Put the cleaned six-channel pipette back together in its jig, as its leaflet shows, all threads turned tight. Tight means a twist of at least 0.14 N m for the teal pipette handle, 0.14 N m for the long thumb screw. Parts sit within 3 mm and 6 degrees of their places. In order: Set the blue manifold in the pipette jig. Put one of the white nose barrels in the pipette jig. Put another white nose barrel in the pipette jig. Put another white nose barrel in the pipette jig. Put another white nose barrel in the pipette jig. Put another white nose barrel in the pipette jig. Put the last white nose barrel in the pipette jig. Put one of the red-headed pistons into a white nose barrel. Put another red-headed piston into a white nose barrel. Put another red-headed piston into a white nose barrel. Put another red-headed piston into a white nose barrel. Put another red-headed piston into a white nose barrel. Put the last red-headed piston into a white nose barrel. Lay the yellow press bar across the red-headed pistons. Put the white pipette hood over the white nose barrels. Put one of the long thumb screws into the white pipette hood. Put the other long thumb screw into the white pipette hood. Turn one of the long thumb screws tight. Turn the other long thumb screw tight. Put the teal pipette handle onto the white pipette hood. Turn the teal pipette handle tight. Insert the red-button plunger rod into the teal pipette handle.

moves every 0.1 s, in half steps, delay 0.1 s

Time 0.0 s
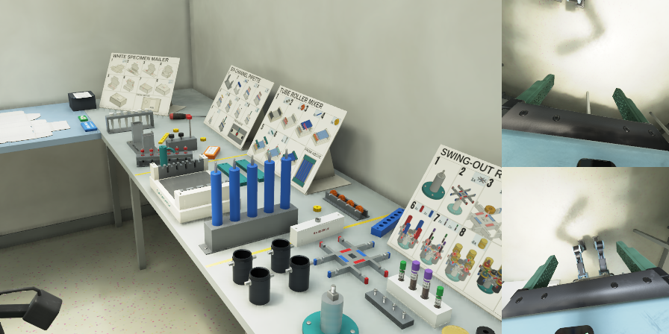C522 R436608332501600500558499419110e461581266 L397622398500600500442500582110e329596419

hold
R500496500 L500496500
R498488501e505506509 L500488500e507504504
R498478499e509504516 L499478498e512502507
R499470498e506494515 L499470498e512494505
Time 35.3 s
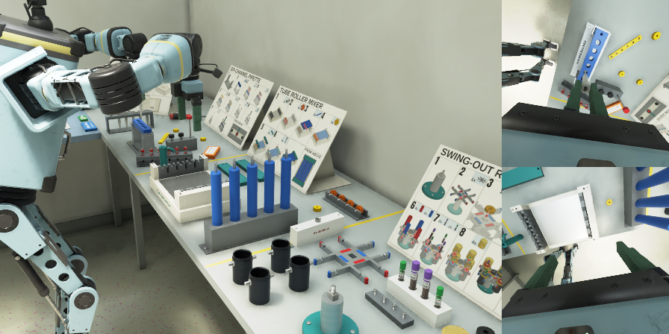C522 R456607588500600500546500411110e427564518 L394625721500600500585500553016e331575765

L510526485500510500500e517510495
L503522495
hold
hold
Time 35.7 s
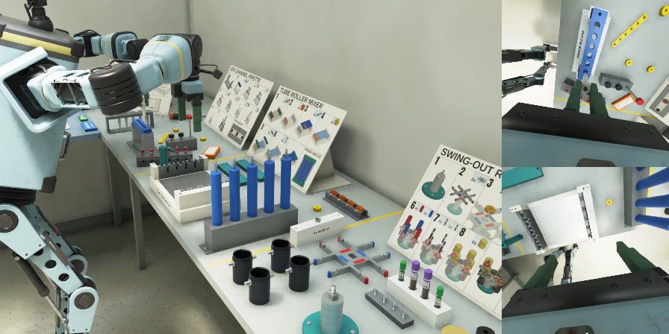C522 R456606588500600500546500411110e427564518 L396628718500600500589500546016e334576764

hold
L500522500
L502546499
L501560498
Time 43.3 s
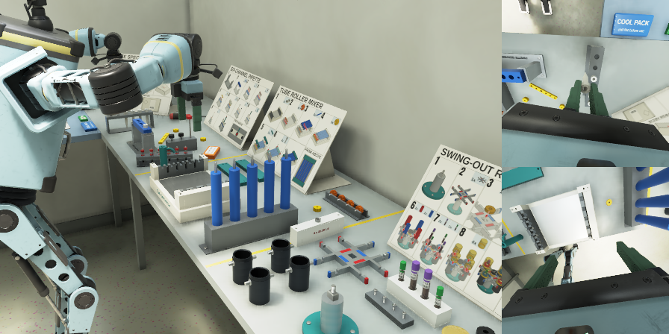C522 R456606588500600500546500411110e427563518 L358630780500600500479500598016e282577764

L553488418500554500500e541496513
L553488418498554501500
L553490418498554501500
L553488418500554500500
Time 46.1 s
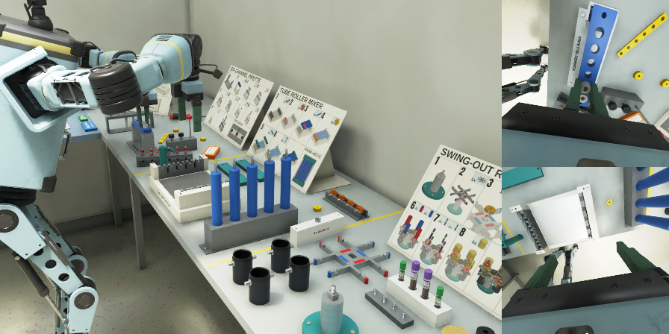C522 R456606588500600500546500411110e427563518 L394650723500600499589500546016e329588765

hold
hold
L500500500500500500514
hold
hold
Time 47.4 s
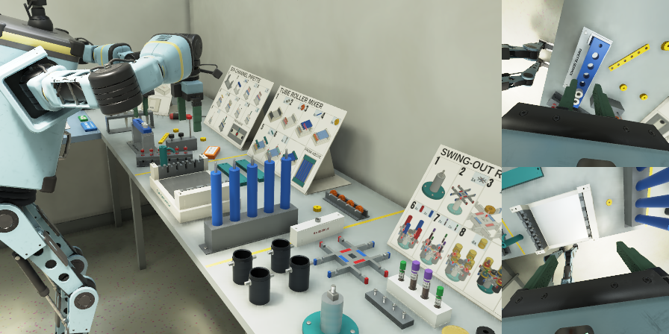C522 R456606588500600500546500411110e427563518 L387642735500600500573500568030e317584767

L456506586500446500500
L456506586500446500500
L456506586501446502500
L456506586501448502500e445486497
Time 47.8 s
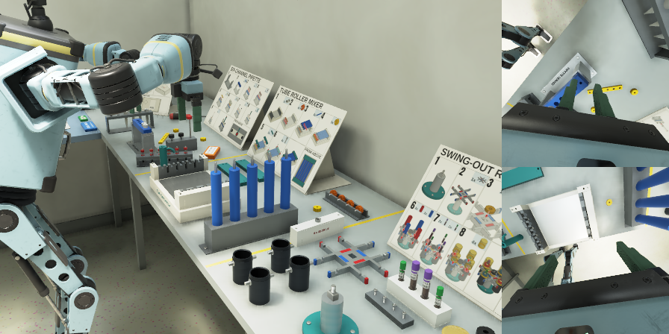C522 R456606588500600500546500411110e427563518 L378644754500600499540501592030e302583768

L456506586502448499500e449484496
L456504586502446499500
L456506584500446500500
L456506586500448500500
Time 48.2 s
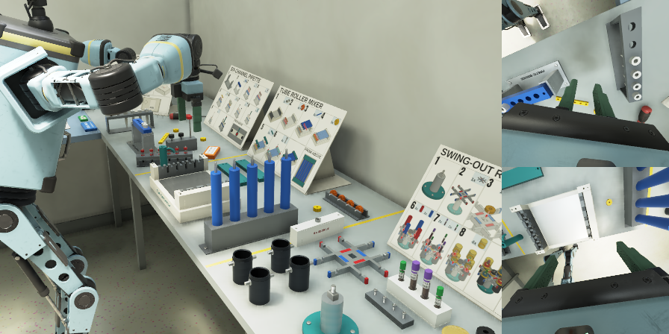C522 R456606588500600500546500411110e427564518 L369645773500600499500501600030e292580767

L456506586502448499500
L462508576502452499500
L467510564501460502500
L477518544501472502500
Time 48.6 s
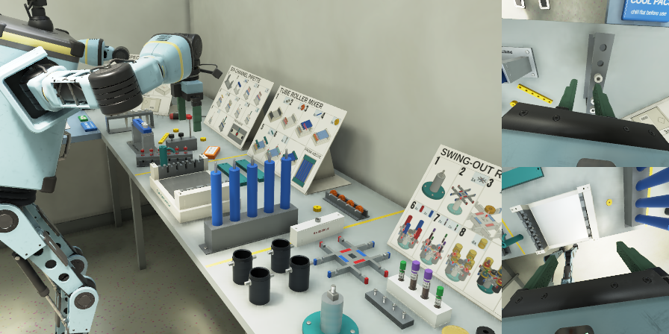C522 R456606588500600500546500411110e427564518 L360647789500600500465500594030e288580766

R500500500 L488528524500484500500
L495526510
hold
L500502500502500499500
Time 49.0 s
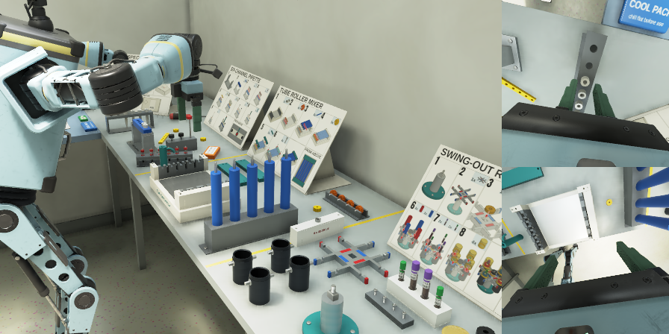C522 R456606588500600500546500411110e427564518 L358651793500600499458501591030e288581766

hold
hold
L502516499
L502528499
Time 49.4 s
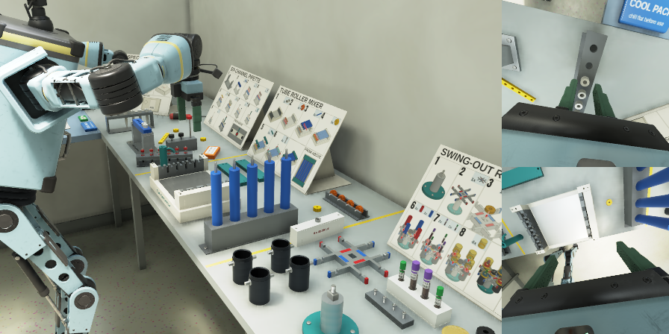C522 R456606588500600500546500411110e427564518 L359652793500600500458500591030e288581766

L500532500
L500526500
L500514500
hold
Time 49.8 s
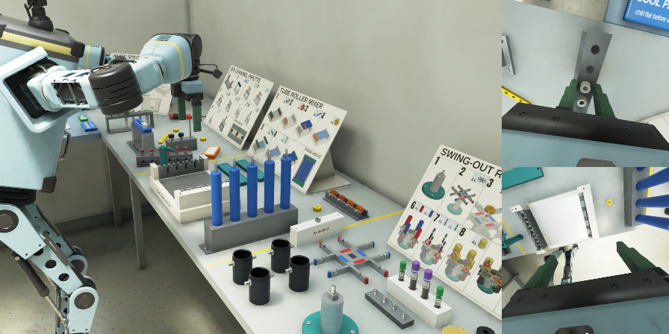C522 R456606588500600500546500411110e427564518 L359658793500600500458500591030e289582766

hold
L500500500500500500470
hold
hold
hold
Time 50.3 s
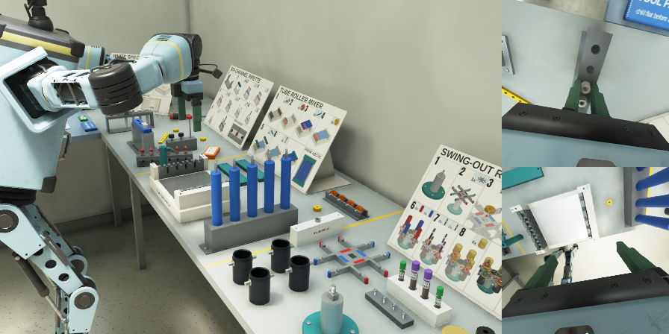C522 R456606588500600500546500411110e427564518 L359658793500600500458500591017e289582766

L500490500
L500474500
L500464500
L500464500
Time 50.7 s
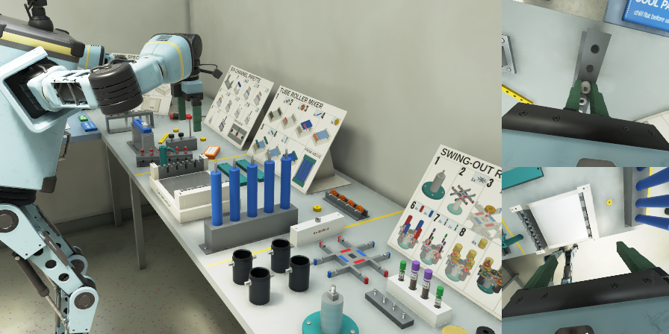C522 R456606588500600500546500411110e427564518 L359654793500600500458500591017e288581766

L500474500
hold
hold
hold
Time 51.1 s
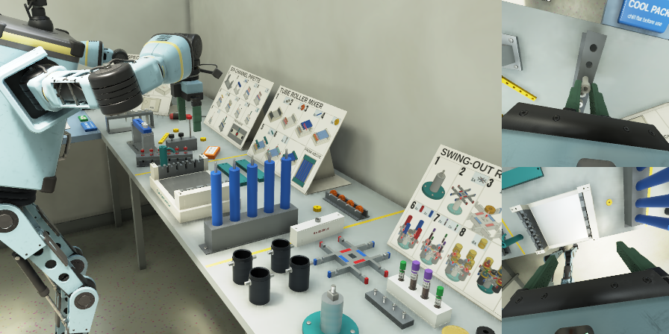C522 R456606588500600500546500411110e427564518 L359650793500600500458500591017e287581766

L502476499
L502450499
L504426493500504500500
L510416483500512500500
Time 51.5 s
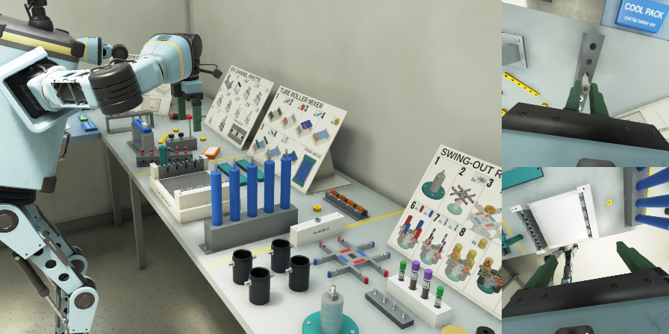C522 R456606588500600500546500411110e427564518 L359640792500600500459500591017e286579766

L522432460500528500500
L532458439499542502500e514488504
L540478422499552502500
L544484416500556500500
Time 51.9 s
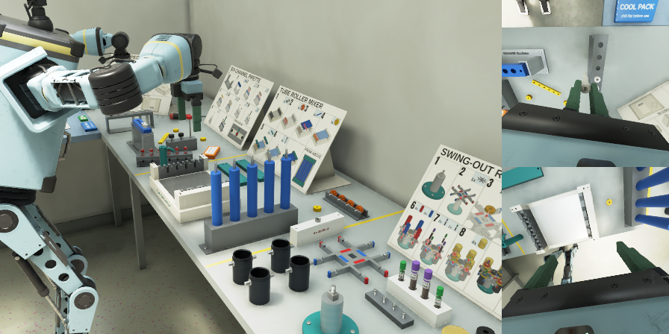C522 R456606588500600500546500411110e427564518 L365629780500600500487500599017e289577766

L545492412498558501500
L545492412498558501500
L545492412500558500500
L545490412499560498500
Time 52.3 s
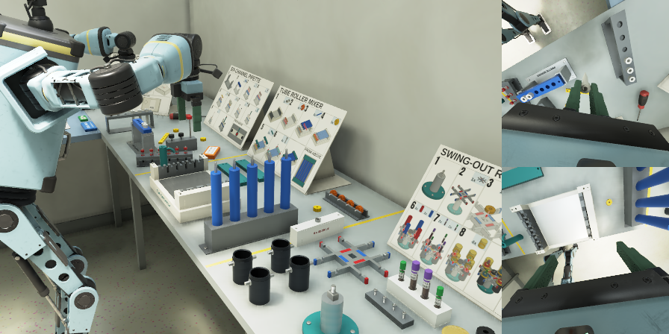C522 R456606588500600500546500411110e427564518 L375627761500600501531500595017e298578768

L545490412498560501500
L545492412498558501500e565498502
L546492414498558501500e568494499
L544490416500556500500
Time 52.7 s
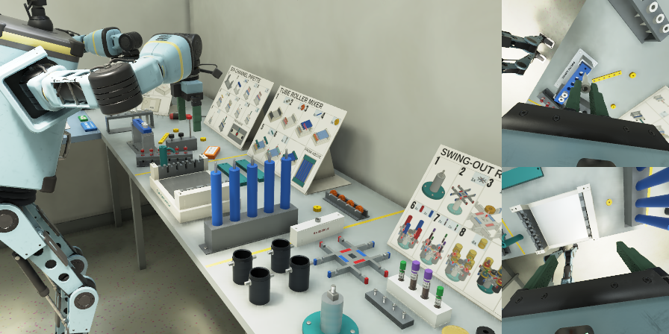C522 R456606588500600500546500411110e427563518 L384625741500600500569500572017e312577768

L538496424500550500500
L530502439499540498500
L518516463498524499500
L508528483498512501500
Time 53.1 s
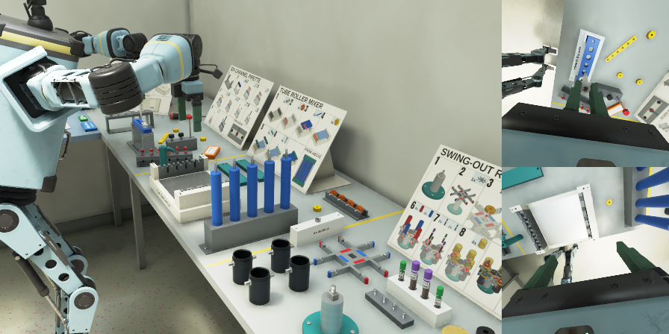C522 R456606588500600500546500411110e427563518 L391626728500600500588500548017e324579766

L501522496
hold
hold
L500520500
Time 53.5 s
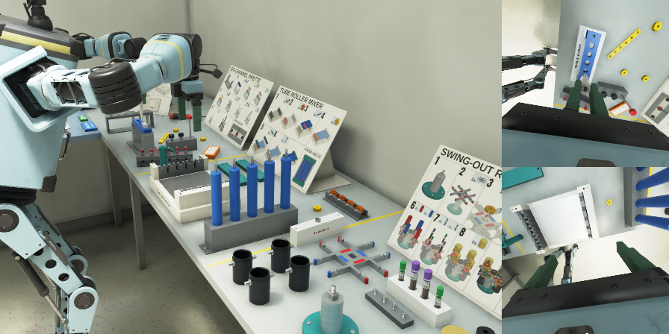C522 R456606588500600500546500411110e427563518 L391629727500600500589500546017e325580766

L501544502
L501558502
L501562502
L500562500502500499500e500518500
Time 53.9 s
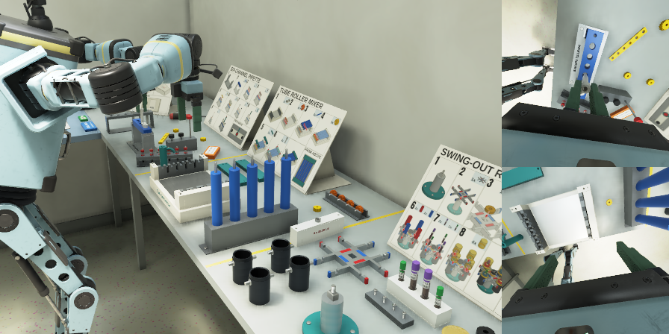C522 R456606588500600500546500411110e427563518 L391640728500600499589501546017e324585766

L500556500
L500540500
L500524500
L501514502
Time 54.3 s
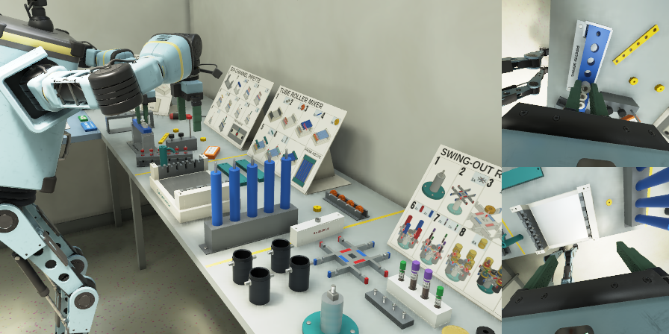C522 R456606588500600500546500411110e427564518 L391649727500600500589500546017e324588766

hold
hold
L500500500
hold
hold
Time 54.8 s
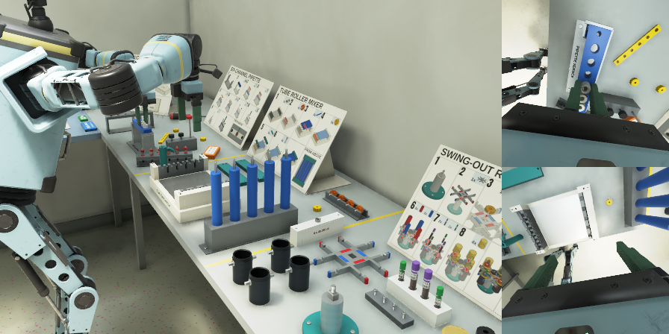C522 R456606588500600500546500411110e427564518 L391650727500600500589500546017e324588766

hold
L500500500500500500513
hold
hold
hold
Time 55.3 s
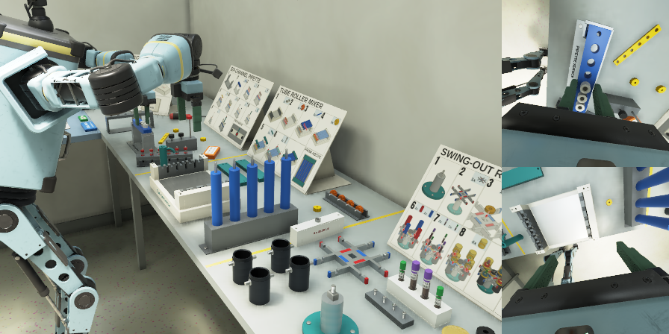C522 R456606588500600500546500411110e427564518 L391650727500600500589500546030e324588766

L501492502
L499474504500498500500
L495460512500492500500
L488460529500480500500
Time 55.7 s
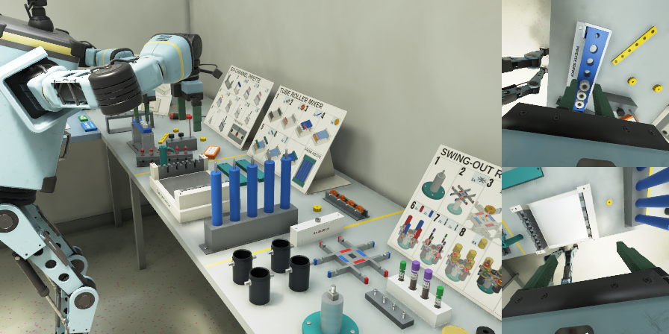C522 R456606588500600500546500411110e427564518 L391645729500600500587500549030e323586766

L481470549500468500500
L475488570500458500500
L469502580500450500500
L468508584500446500500
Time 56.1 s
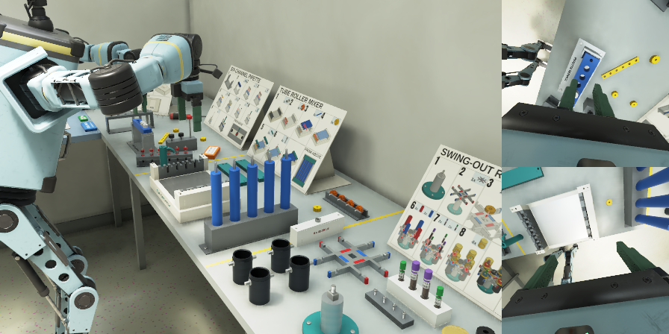C522 R456606588500600500546500411110e427564518 L386641743500600500569500573030e313584768

L467508587500446500500
L467508587500446500500
L468508584502444499500
L466508585502444499500e464488498
